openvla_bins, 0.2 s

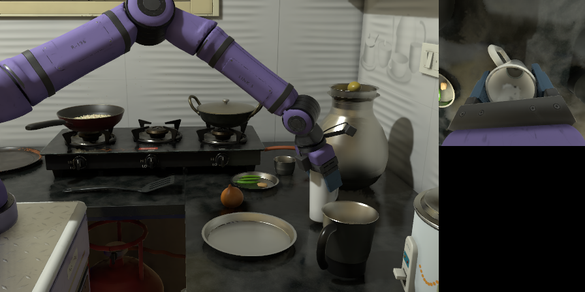R 263 82 1184, 38 82 42, 39 27 -88, 69. Camera 541, 0 -96 -29

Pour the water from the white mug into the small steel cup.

126 130 129 129 152 133 135
